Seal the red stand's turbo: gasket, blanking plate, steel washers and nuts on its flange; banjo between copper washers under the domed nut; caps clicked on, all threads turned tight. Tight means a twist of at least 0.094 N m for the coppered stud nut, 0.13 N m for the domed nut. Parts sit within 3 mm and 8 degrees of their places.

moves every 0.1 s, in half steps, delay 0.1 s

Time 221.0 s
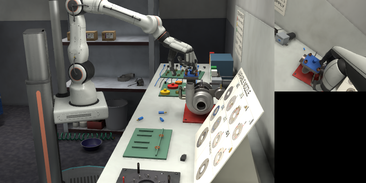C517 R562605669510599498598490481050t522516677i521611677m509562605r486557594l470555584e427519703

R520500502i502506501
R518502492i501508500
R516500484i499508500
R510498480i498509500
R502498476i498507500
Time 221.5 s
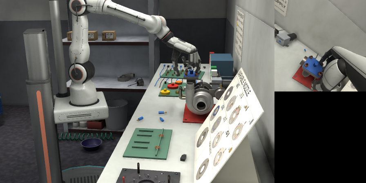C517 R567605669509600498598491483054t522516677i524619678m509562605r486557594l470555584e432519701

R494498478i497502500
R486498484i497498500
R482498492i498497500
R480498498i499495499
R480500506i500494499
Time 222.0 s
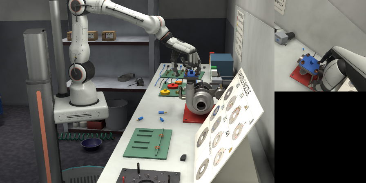C517 R565605665510600498598490482056t522516677i520623678m509562605r486557594l470555584e431519701

R484500514i501494500
R490500520i502494500
R498502524
R506502526i504496501
R512502526i504498501
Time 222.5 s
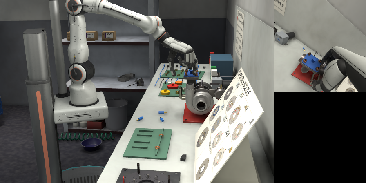C517 R562604668510599497597489480050t522516677i519612677m509562605r486557594l470555584e427519703

R518504518i504503501
R514502506i502505501
Ri501508501
Ri499506500
Ri498506500
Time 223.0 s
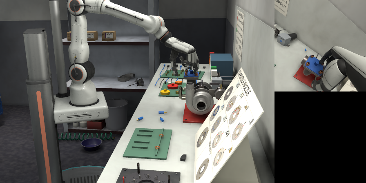C517 R564605671509600498598490482051t522516677i524614679m509562605r486557594l470555584e429519702

R502498498
R508498494i498506500
R514498490i498506499
R514498484i497506499
R508498480
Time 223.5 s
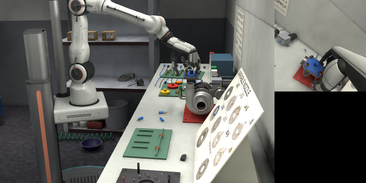C517 R566605670509600498598491483054t522516677i523619678m509562605r486557594l470555584e431519702

R500498478
R494498480i499497500
R486498486i500496500
R482498492i500496500
R480498500i501495501
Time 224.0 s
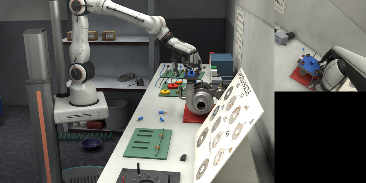C517 R565605665510600498598490482055t522516677i520621678m509562605r486557594l470555584e431519701

R480500508
R484502514i501494501
R490502520i502493500
R498502524i503494500
R506502526
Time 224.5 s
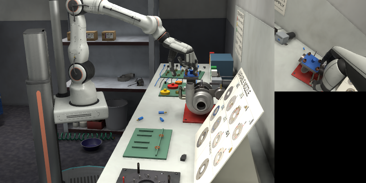C517 R562605667510599497598489481052t522516677i518617678m509562605r486557594l470555584e427519703

R512502526i504498500
R518504516i503503500
R520502502i502505500
R520502494i501507501
R516500486i499509501
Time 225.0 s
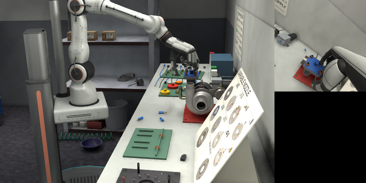C517 R566605671509600498598490482050t522516677i524611678m509562605r486557594l470555584e430519702

R510498478i498509500
R500500476
R492500478i497500500
R486498486i498498500
R482498492i498496500
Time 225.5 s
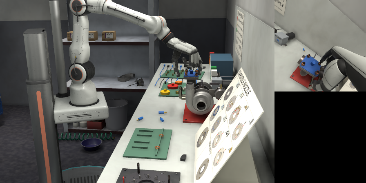C517 R566605666509600498598490482055t522516677i521622678m509562605r486557594l470555584e432519701

R480498500i500495500
R480500506i500494500
R484502514i501493500
R490502520i502493500
R498502524
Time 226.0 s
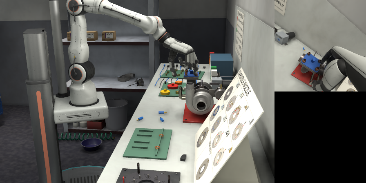C517 R562605666510599497598489481053t522516677i519618678m509562605r486557594l470555584e428519702

R506502524i504498500
R514502526
R520502526i505499501
R524502524i505502501
R524504520
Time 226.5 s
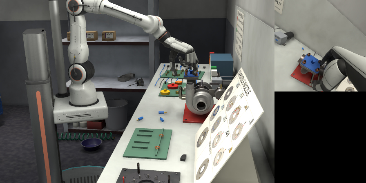C517 R563605667510599496597489478048t522516677i519609677m509562605r486557594l470555584e428519702

R524504514i506510502
R522506508i506515502
R520506502i506519502
R518504498i506524502
R516496496i505528502
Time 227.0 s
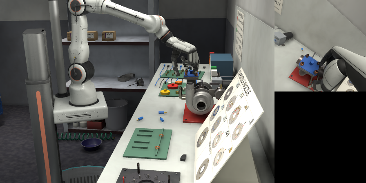C517 R566604665510599497597489480045t522516677i523602677m509562605r486557594l470555584e432519701

R512492496i504530501
R502484494i498503499
R496478496i495491500
R496482498i496489500
Ri498493500
